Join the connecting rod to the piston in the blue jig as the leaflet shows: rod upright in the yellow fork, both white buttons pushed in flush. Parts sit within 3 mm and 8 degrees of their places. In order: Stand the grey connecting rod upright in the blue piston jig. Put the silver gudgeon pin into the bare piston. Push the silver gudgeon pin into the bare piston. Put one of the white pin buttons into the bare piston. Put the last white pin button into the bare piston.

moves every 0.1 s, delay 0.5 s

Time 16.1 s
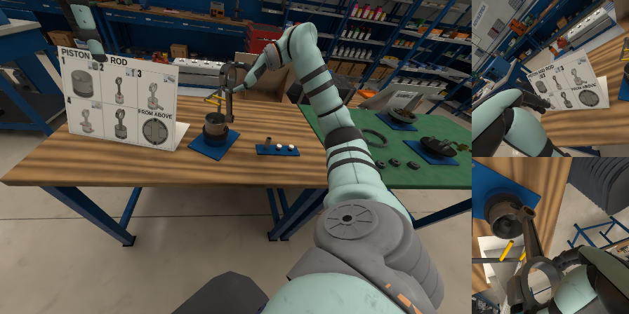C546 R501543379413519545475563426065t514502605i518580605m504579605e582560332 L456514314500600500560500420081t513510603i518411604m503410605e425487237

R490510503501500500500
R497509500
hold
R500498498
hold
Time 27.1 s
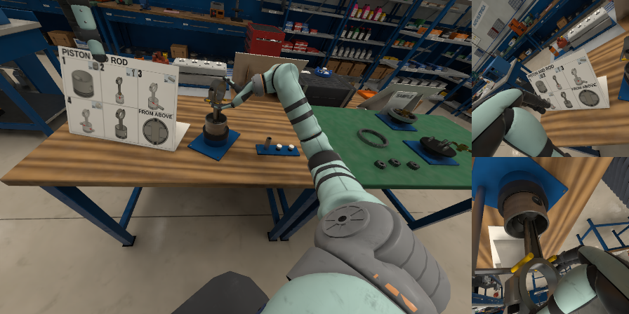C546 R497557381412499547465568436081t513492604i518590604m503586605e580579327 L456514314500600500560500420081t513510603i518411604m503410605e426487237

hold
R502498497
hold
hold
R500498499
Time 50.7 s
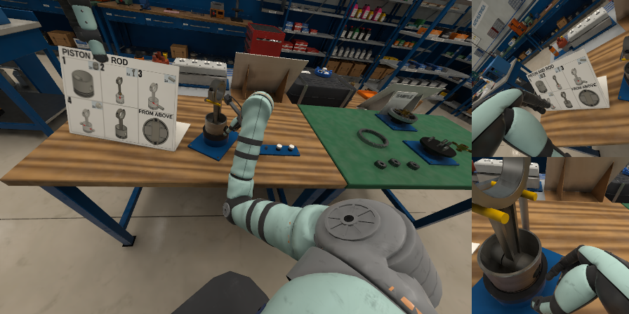C546 R506591372441581503542527587017t513518605i513560605m505536562e516605302 L456514314500600500560500420081t513510603i518411604m503410605e426487237

R516499504502494487500
R520501506502493485500
R519501506503493485500
R519501505503493485500
R519501505503493485500
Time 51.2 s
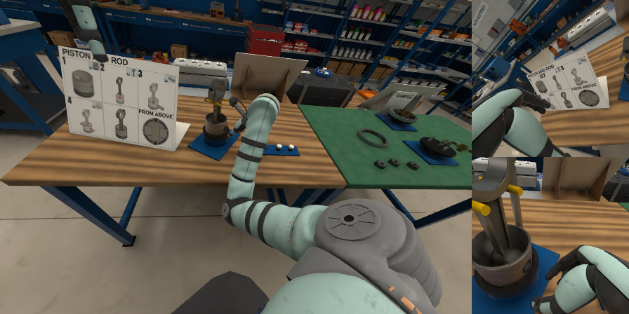C546 R508592371442581503542527587017t513518605i513560606m505536562e515605302 L456514314500600500560500420081t513510603i518411604m503410605e426487237

R519501504503493484500
R519501504502493484500
R518500504502493485500
R518500503502493485500e532501506
R519500502501493484500
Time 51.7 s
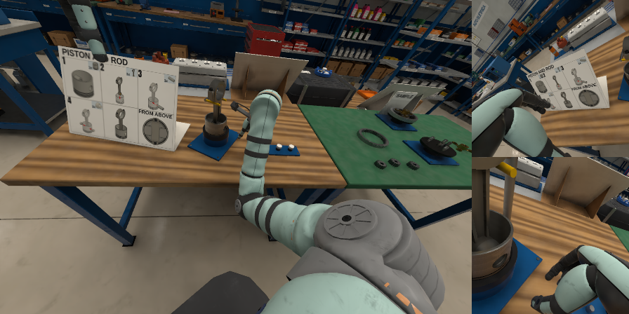C546 R519593375467594501536512593016t513519605i513560605m505536562e526607307 L456514314500600500560500420081t513510603i518411604m503410605e426487237

R519499501501494484500
R518498499501494484500
R518498498500495484500
R518498498500496484500
R518498497499495483500
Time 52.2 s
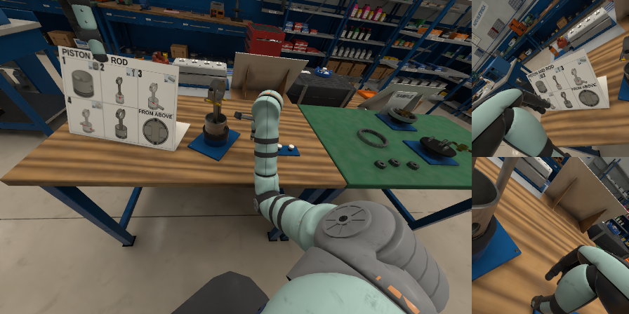C546 R531595378497600503524498597016t513519605i513560605m505536562e542609311 L456514314500600500560500420081t513510603i518411604m503410605e426487237

R518497496498496483500
R518497495499497484500
R518496494499497484500e524495500
R518496493498497483500
R518496493498497483500
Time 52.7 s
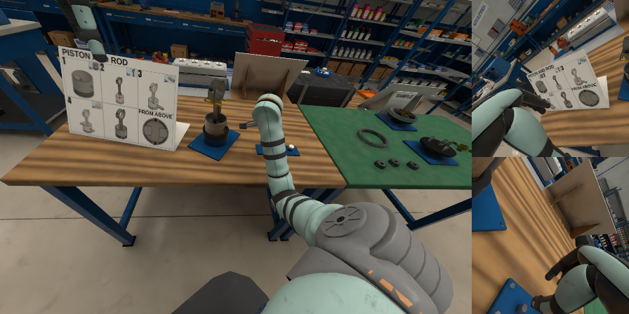C546 R542595378528596504512492599016t513519605i513560605m505536562e555608312 L456514314500600500560500420081t513510603i518411604m503410605e425487237

R518496494498497483500
R518497494498497483500
R519498494498498483500
R521501496498498484500
R523506499498497485500
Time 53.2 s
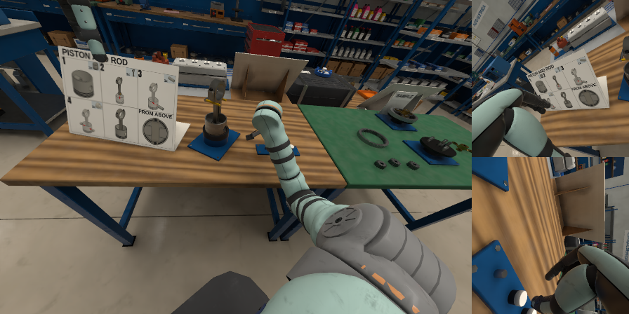C546 R553594376557582505502493600016t513519605i513560605m505536562e567606311 L456514314500600500560500420081t513510603i518411604m503410605e425487237

R522514504499498491500e534479496
R517519508500500497500e526481498
R510518506
R503513502
R500505499
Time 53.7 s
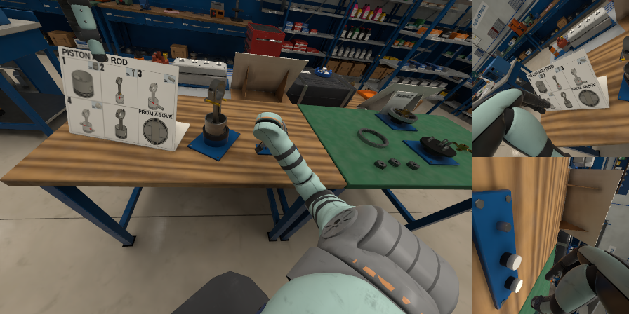C546 R565593374580559505495497600016t513519605i513560605m505536562e582602309 L456514314500600500560500420081t513510603i518411604m503410605e425487237

R499500498
hold
hold
R500501499
R500503499499500501500
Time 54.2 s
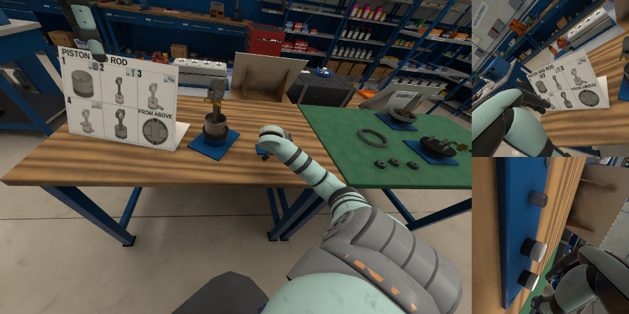C546 R573602377585552506494499600016t513519605i513560605m505536562e593595307 L456514314500600500560500420081t513510603i518411604m503410605e425487237

R500503498
R500502498
hold
hold
hold
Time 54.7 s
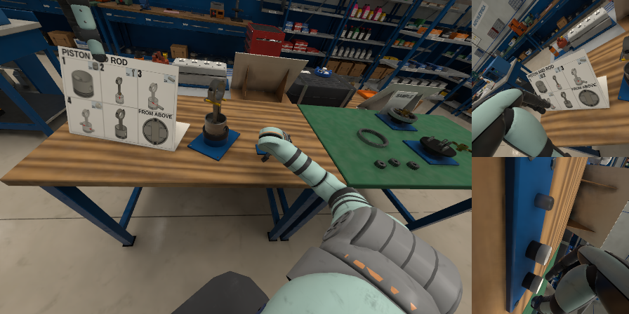C546 R573604377585552506494499600016t513519605i513560605m505536562e594595307 L456514314500600500560500420081t513510603i518411604m503410605e425487237

Rt500506500i500495500
hold
Rt500506500i500495500
Rt500505500i500494500
Rt500503499i500497499
Rt501505498i501495498m500500498
Rt500505498i501495498m500500497
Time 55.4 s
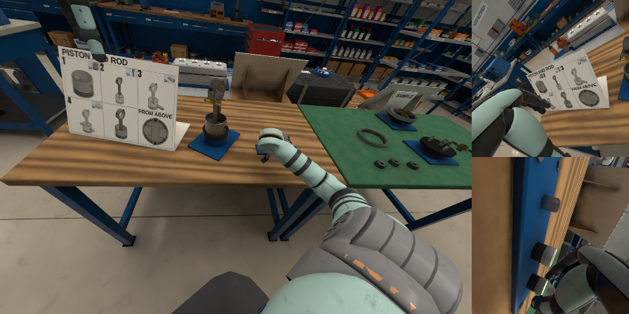C546 R573605377585553506494500600015t513520605i513559605m505536562e594595306 L456514314500600500560500420081t513510603i518411604m503410605e425487237

Rt500507499i501493499
Rt500507499m500500497
hold
hold
R500496499
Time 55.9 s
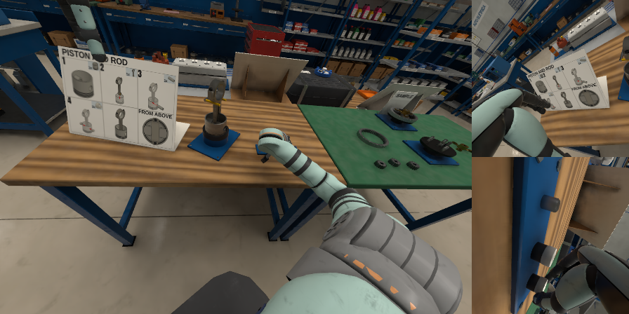C546 R573605377585553506494500600009t513524605i513555605m505536562e594595306 L456514314500600500560500420081t513510603i518411604m503410605e425487237

R500493499
R500490498
R499488498500500501500
R495485497501500504500m500500499
R490482497502501509500
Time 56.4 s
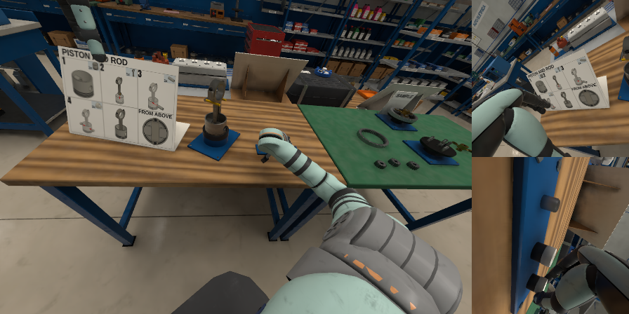C546 R573605377585553506494500600008t513525605i513554606m506536558e594595306 L456514314500600500560500420081t513510603i518411604m503410605e425487237

R485484496503502513500e483510505
R483487495504502515500
R483488494504502516500
R482488494504502517500
R481490495505502517500
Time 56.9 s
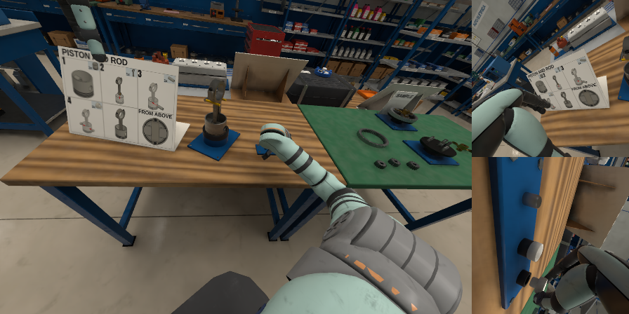C546 R572600376583555506494499600008t512525605i513554606m506536558e592596307 L456514314500600500560500420081t513510603i518411604m503410605e425487237

R481491494505503516500
R480493494504504516500
R478495494504503516500
R477497493504503516500e475508498
R477498493504504516500e476507497
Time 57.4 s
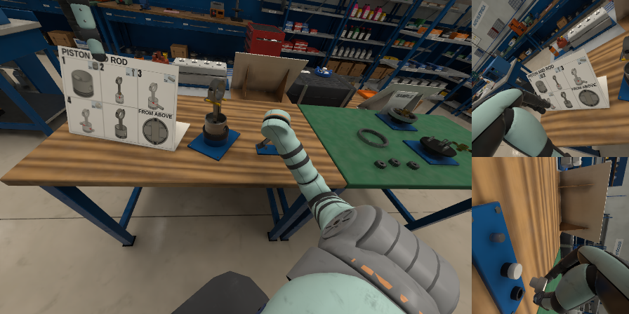C546 R562594374563577508499491600008t512525605i513554606m506536557e580603308 L456514314500600500560500420081t513510603i518411604m503410605e425487237

R476499493504505516500e476507496
R476499493504505517500e478506495
R476499495504504517500
R476499496504504516500
R477498498504504516500
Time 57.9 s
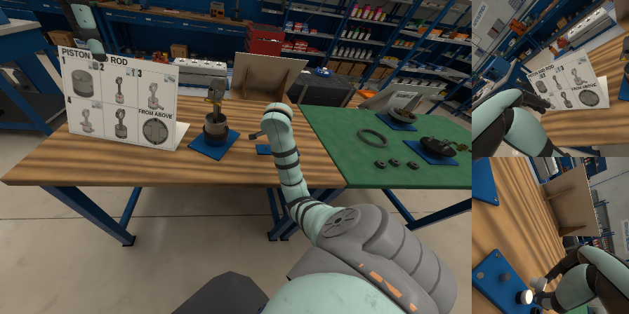C546 R550592372536592512509484598008t512525605i513554606m506536557e564610308 L456514314500600500560500420081t513510603i518411604m503410605e425487237

R478498499504504516500
R478498501504504516500
R478497502504504517500
R478497503504504517500e499501498
R478497504504504516500
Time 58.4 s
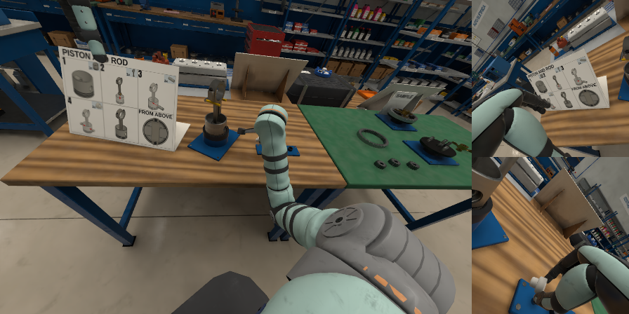C546 R535593370507598517523482596008t512525605i513554606m506536557e552614305 L456514314500600500560500420081t513510603i518411604m503410605e425487237

R479497504505504517500
R478497504505504516500t502507498
R479497505503503510500
R482498506501501505500
R489498503
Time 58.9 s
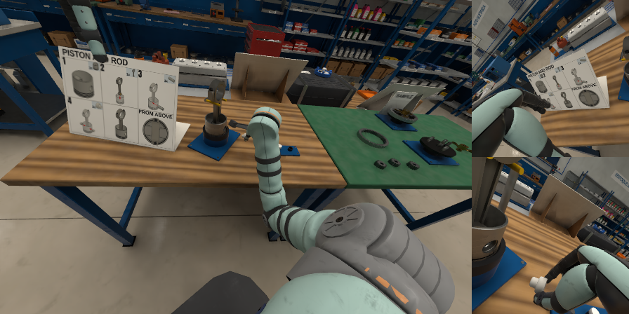C546 R522593372477594525536484592008t512525605i513554606m506536557e548615303 L456514314500600500560500420081t513510603i518411604m503410605e426487237

hold
R500498499
hold
R500498499501500500500
R496498499
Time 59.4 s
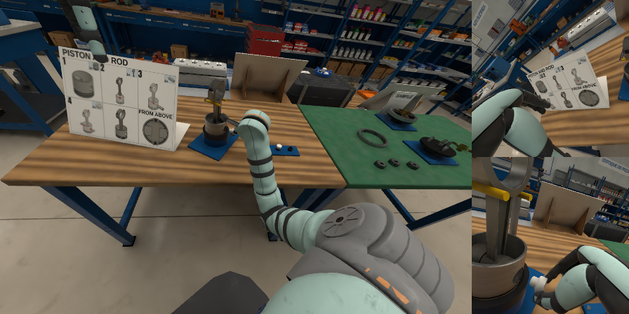C546 R509592376459585532545489589008t514525605i513555606m506536557e545615302 L456514314500600500560500420081t513510603i518411604m503410605e426487237

R493498500t500506499
R493498501500500501500
R493498501
R494498501
R495497501
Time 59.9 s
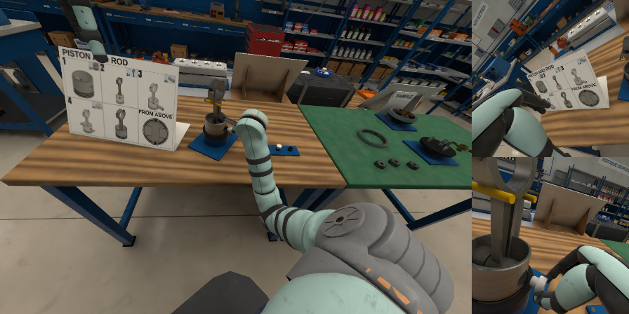C546 R509592376458585532545488589008t514525605i513555606m506536557e545615302 L456514314500600500560500420081t513510603i518411604m503410605e426487237

R495497501
R495498501
R496498501
R497498500e502498504
R497498500
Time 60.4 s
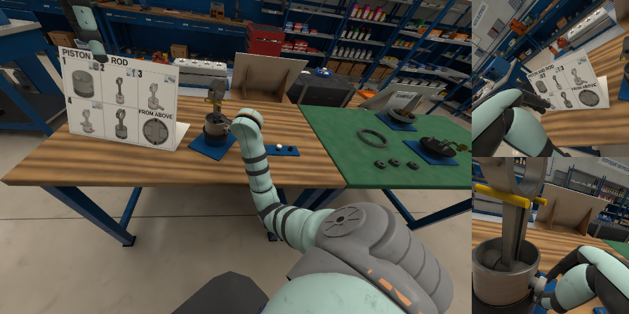C546 R505592377457584533545489588008t513525605i513554606m506536557e543614303 L456514314500600500560500420081t513510603i518411604m503410605e426487237

R497498500
hold
hold
hold
hold
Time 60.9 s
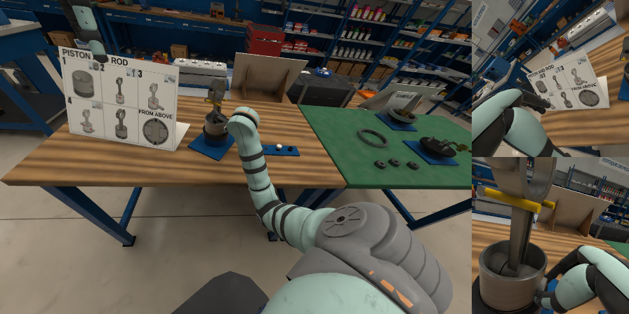C546 R503592378457584533545488588008t513525605i513554606m506536557e542613304 L456514314500600500560500420081t513510603i518411604m503410605e426487237

R498498499
R497498500
hold
R497498500
hold
R497499499
hold
R499498499500500500500
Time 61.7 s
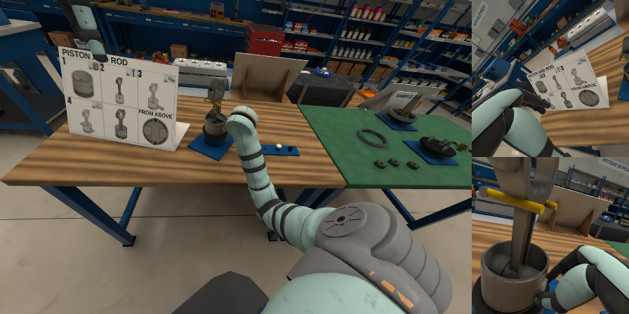C546 R502592379458584533545489588008t512525605i512555606m506536557e542613305 L456514314500600500560500420081t513510603i518411604m503410605e425487237

hold
hold
hold
R500498499
hold
hold
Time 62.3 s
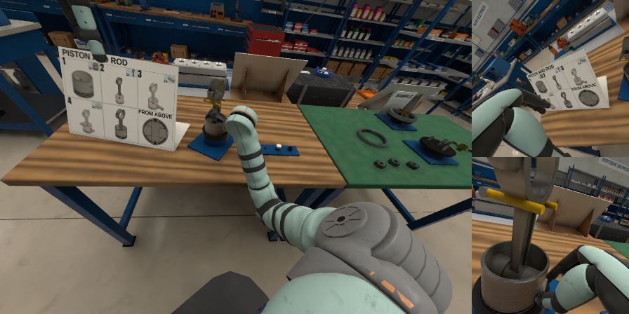C546 R502592379458584533546489588008t512525605i512555606m506536557e541613305 L456514314500600500560500420081t513510603i518411604m503410605e425487237

hold
hold
hold
hold
hold
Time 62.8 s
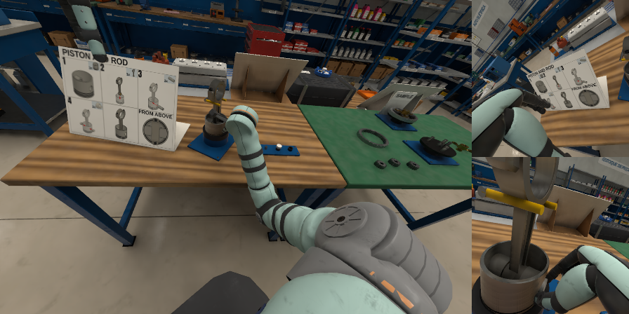C546 R502592379458585533546489588008t512525605i513555606m506536557e542613305 L456514314500600500560500420081t513510603i518411604m503410605e425487237

hold
Rt501503499i500496499
Rt500501500i500499500
Rt500499500i500501500
Rt500498500i500502500
Rt500498500i500503500
Rt500497500i500503500
Rt501494500i500506500m500500502
Rt501494499i500506499m500499503
Rt501497499i500503499
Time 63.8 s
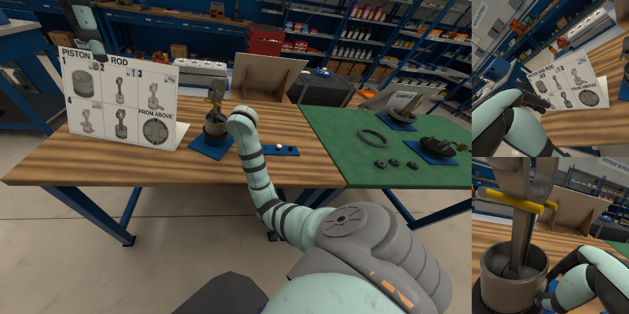C546 R502592379458584533546489588010t512523605i512555606m506536557e542613305 L456514314500600500560500420081t513510603i518411604m503410605e426487237

Ri500500499m500500503
Rt500501500i500498500m500501503
hold
hold
hold
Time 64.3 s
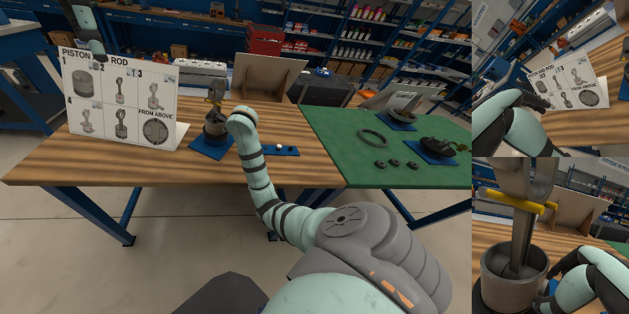C546 R502592379458584533545489588019t512518605i513562606m506536559e542613305 L456514314500600500560500420081t513510603i518411604m503410605e426487237

hold
R504498495
R507499492
R502499489
R495499488
R493499493
R494498498
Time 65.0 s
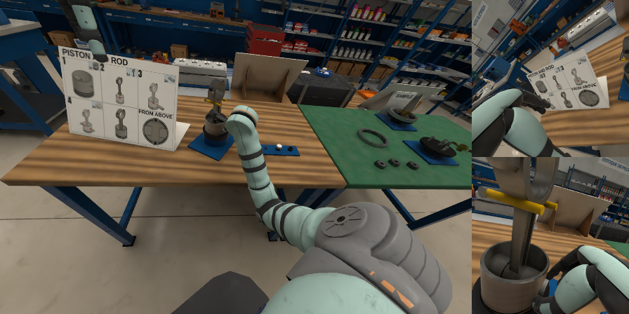C546 R502592379458584533546489588018t512518604i513560605m506537562e542613305 L456514314500600500560500420081t513510603i518411604m503410605e426487237

R496498500
R497499500
hold
R499498499
hold
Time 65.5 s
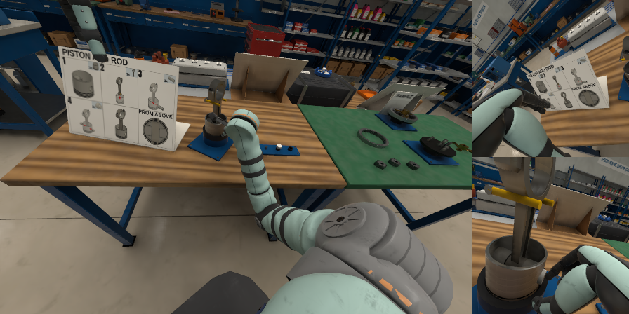C546 R502592375458584533546488588018t512518604i513560605m506537562e541615302 L456514314500600500560500420081t513510603i518411604m503410605e426487237

R500498499
R503498498
R517498490
R529498483e516509488
R522498487
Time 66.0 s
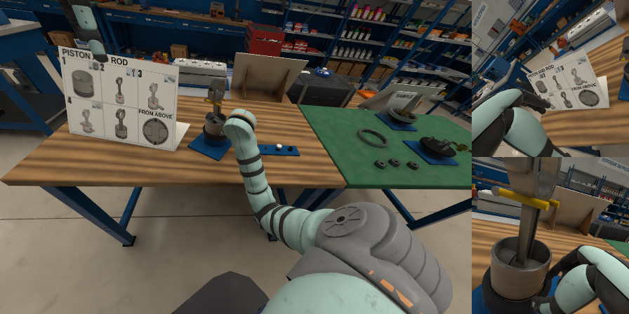C546 R501592375458584533546489588018t512518604i513560605m506537562e540614302 L456514314500600500560500420081t513510603i518411604m503410605e426487237

hold
hold
hold
hold
hold
